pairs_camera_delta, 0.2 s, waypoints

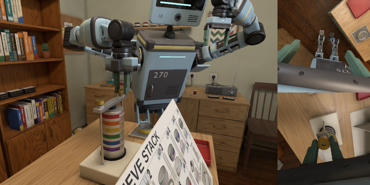R -64 -9 628, -2 97 25, 91 12 -40, 27. L 389 -246 846, -2 97 25, -95 6 -29, 110. Base. Camera 421, 2 -97 -25

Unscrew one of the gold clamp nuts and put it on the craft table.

R: position x=+0 y=-1 z=-1 rotation rx=+0.9 ry=-26.2 rz=-6.6 grip=-12 | L: position x=+0 y=+0 z=+0 | base forward=+0 left=+0 turn_left=+0.0
